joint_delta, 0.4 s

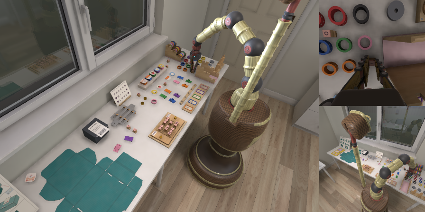R joints 11 24 34 82 -2 44 65, 603 -123 35, -8 -2 -100, -96 -26 8, 17. Torso joints 123. Base. Camera -306 1141 1085, 50 -48 -72, -64 -77 7

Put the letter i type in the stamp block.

R497481491507501522502494 B500500500
